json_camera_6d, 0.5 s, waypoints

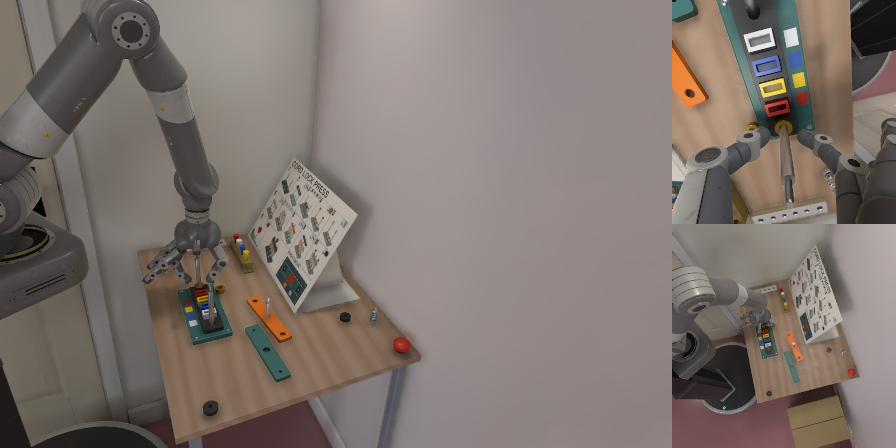R -369 140 1173, -13 88 46, -97 -3 -22, 36, tips 0 -31 176, 30 123 158, 0 28 178, -30 124 158. Base. Camera 1543, 9 -88 -46
{"arm": {"position": [-0.369, 0.140, 1.173], "rotation": [0.185, 0.475, -0.860, -0.974, -0.025, -0.224], "gripper": 0.036, "thumb": [0.000, -0.031, 0.176], "index": [0.030, 0.123, 0.158], "middle": [0.000, 0.028, 0.178], "ring": [-0.030, 0.124, 0.158]}, "base": [0.000, 0.000, 0.000]}

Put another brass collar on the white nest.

{"arm": {"position": [-0.362, 0.114, 1.187], "rotation": [-0.195, 0.445, -0.874, -0.973, -0.199, 0.116], "gripper": 0.036, "thumb": [0.000, -0.031, 0.176], "index": [0.030, 0.124, 0.157], "middle": [0.000, 0.029, 0.178], "ring": [-0.030, 0.124, 0.157]}, "base": [0.000, 0.000, 0.000]}
